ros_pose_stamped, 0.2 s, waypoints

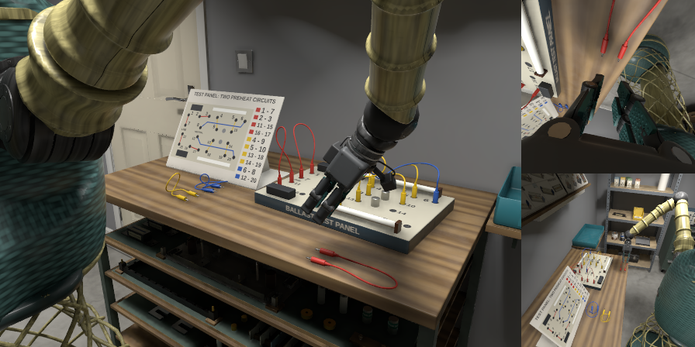R 470 -390 122, -9 53 -84, -98 -19 -1, 26. Base. Camera -120 -817 441, 67 67 -33, 70 -71 -2
pose: {position: {x: 0.4700, y: -0.3899, z: 0.1222}, orientation: {x: -0.742, y: 0.610, z: 0.211, w: 0.182}}
gripper: {position: 0.0263}
base: {forward: 0.0000, left: 0.0000, turn_left: 0.000}

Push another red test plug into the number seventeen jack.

pose: {position: {x: 0.4580, y: -0.3952, z: 0.0931}, orientation: {x: -0.738, y: 0.598, z: 0.242, w: 0.199}}
